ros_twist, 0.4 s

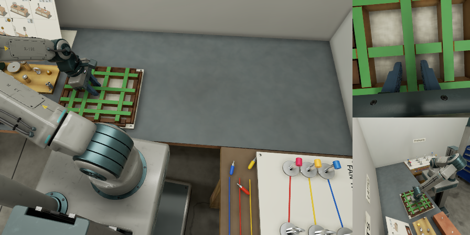R 389 214 879, 2 -31 -95, -99 -11 1, 31. Base. Camera -123 -218 1762, 45 10 -89, 19 -98 -2

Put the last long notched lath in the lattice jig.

twist: {linear: {x: 0.000, y: 0.001, z: 0.023}, angular: {x: 0.00, y: 0.00, z: 0.00}}
gripper: {position: 0.031}
cmd_vel: {linear: {x: 0.000, y: 0.000}, angular: {z: 0.000}}
